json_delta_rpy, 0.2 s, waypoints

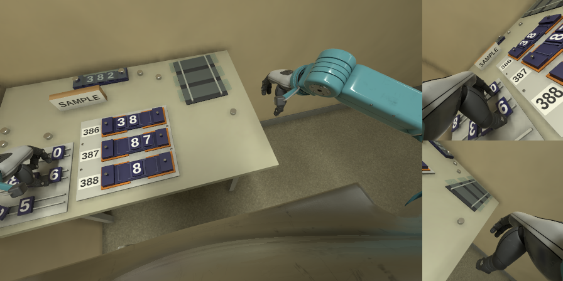R 456 -289 98, 0 0 -100, 100 0 0, 66, tips 15 6 125, 21 87 125, 4 87 125. L 418 374 53, 1 0 -100, -100 1 -1, 33, tips 15 -14 125, 15 -80 126, 6 -44 74. Base. Camera 134 -16 556, 46 -12 -88, -25 -97 0

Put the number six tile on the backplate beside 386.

{"right": {"position": {"x": -0.2, "y": 0.0, "z": 0.0}, "thumb": {"thumb_x": 0.0, "thumb_y": -0.2, "thumb_z": 0.0}, "index": {"index_x": 0.0, "index_y": 0.7, "index_z": 0.0}, "middle": {"middle_x": 0.0, "middle_y": -0.1, "middle_z": 0.0}}, "left": {"position": {"x": 0.6, "y": -0.5, "z": -2.5}, "rotation": {"roll": 0.1, "pitch": 0.0, "yaw": 0.1}, "grip": 0.34, "thumb": {"thumb_x": 0.2, "thumb_y": -0.1, "thumb_z": 0.0}, "index": {"index_x": 0.0, "index_y": -0.2, "index_z": 0.0}, "middle": {"middle_x": 0.0, "middle_y": -0.1, "middle_z": 0.0}}}
